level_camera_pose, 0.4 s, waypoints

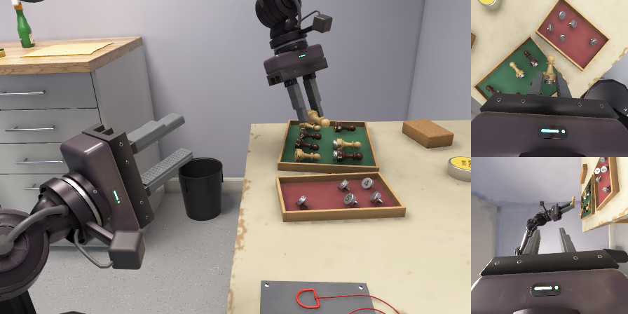R -79 169 412, 61 -15 77, 9 99 12, 38. L 130 241 685, 26 92 -29, -83 6 -56, 26. Camera 350, -2 43 90, 100 5 0
R480542353561485577509599512038 L533560421526592471417506444026

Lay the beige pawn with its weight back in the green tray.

L548570440541590486457505410000
